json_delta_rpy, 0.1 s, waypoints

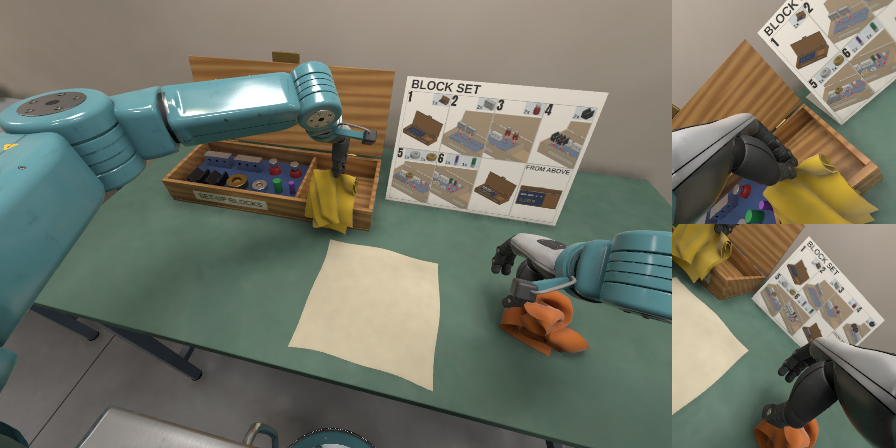R 421 -210 103, 0 0 -100, 100 1 0, 46, tips 15 16 124, 21 77 126, 4 78 125. L 622 112 139, -1 0 -100, -100 0 1, 0, tips 12 -39 125, 22 -47 125, 8 -51 125. Base. Head 12 48. Camera 149 16 492, 66 14 -74, 21 -98 0

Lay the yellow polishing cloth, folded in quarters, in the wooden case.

{"right": {"rotation": {"roll": -0.2, "pitch": -0.1, "yaw": 0.8}, "grip": 0.49, "thumb": {"thumb_x": -0.1, "thumb_y": 0.1, "thumb_z": 0.0}, "index": {"index_x": 0.0, "index_y": 0.8, "index_z": 0.0}, "middle": {"middle_x": 0.6, "middle_y": -0.1, "middle_z": 0.1}}, "left": {"position": {"x": 14.9, "y": 0.0, "z": -12.9}, "rotation": {"roll": -0.1, "pitch": -0.6, "yaw": 0.1}, "thumb": {"thumb_x": 6.9, "thumb_y": -38.9, "thumb_z": -20.7}, "index": {"index_x": -3.6, "index_y": 22.3, "index_z": -12.2}, "middle": {"middle_x": -3.5, "middle_y": 11.2, "middle_z": -5.8}}, "base": {"forward": 0.0, "left": 0.7, "turn_left": 0.0}}
